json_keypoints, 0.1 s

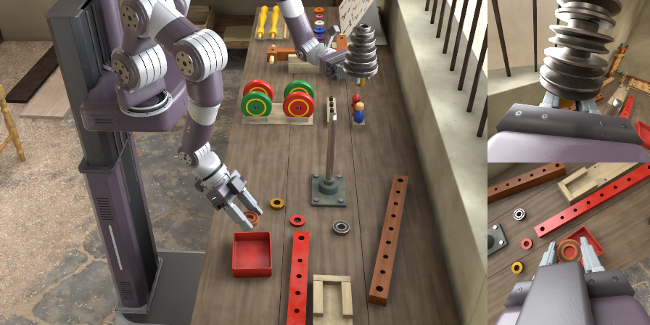R 330 -338 934, 61 -24 -75, -37 -93 -1, 45. L 612 55 1121, 67 -75 0, -75 -67 -1, 30. Base. Camera 447 -1319 1869, -10 79 -61, 99 9 -5
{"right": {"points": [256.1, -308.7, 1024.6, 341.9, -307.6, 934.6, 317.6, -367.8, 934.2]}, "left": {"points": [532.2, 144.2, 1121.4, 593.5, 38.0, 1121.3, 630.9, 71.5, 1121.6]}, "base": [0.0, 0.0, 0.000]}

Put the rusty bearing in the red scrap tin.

{"right": {"points": [240.9, -325.0, 1006.1, 322.5, -335.2, 914.4, 298.0, -384.3, 914.6]}, "left": {"points": [531.3, 143.7, 1125.2, 603.8, 47.5, 1126.4, 619.0, 61.1, 1126.6]}, "base": [-0.1, -0.1, 0.000]}
